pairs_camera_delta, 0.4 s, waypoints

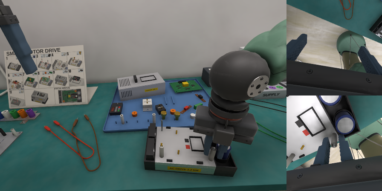R 179 142 359, 7 84 53, 92 15 -35, 20. L -250 -41 228, 7 85 53, 98 -15 10, 110. Camera 1251, -7 -85 -53

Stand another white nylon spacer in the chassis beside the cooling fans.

R: position x=-1 y=-9 z=-6 grip=+5 | L: position x=+0 y=+0 z=+0
